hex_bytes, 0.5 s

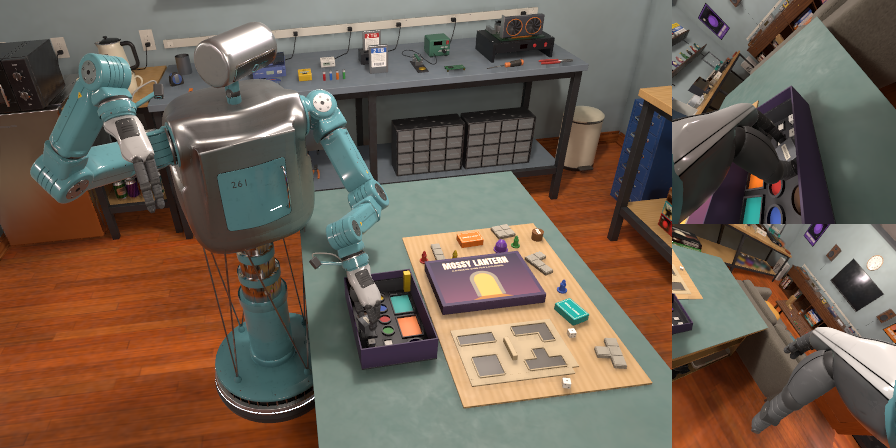R -377 483 871, 0 100 0, 44 0 -90, 96, tips 15 -12 123, 21 106 124, 4 106 125. L 20 916 942, 2 100 -1, -51 2 86, 15, tips 15 -26 124, 15 -67 125, 7 -44 64. Base. Camera 958, -3 56 83, 100 6 0

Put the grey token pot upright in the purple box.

8008008008008008000008008008008008008008008008008057F878F95A733B92FEB8008008008008008008007F37F9800800800
